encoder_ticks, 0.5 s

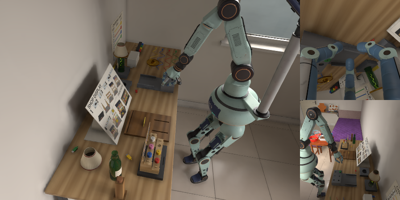R joints 25 18 137 18 -6 -24, 368 -196 137, 33 -23 -91, 88 -27 39, 31, tips 0 -24 147, 21 12 147, -20 12 147. Torso joints 291. Base. Camera 793 870 971, -22 -72 -66, -97 22 9
2327,2255,3609,2252,1985,1779,31,0,-24,147,21,12,147,-20,12,147,291,0,0,2048

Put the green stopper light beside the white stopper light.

2499,2337,3464,2331,2196,1598,31,0,-24,147,20,12,146,-21,12,146,291,0,0,2048
